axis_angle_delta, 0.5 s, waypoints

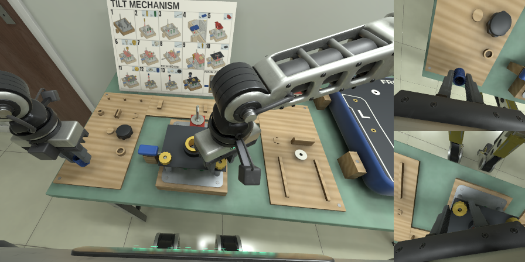R 283 -47 102, 0 0 -100, -47 88 0, 41. L 298 303 74, 0 0 -100, 3 -100 0, 25. Base. Head 2 55. Camera 112 2 468, 57 2 -82, 3 -100 0

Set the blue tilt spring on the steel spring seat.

right position: 0.1 0.0 0.0; rotation: 0.01 0.00 1.00 18.1; gripper: 0.1
left position: 0.0 0.0 0.0; rotation: -0.75 -0.66 -0.02 0.1; gripper: 0.0
head: 0.1 -0.1
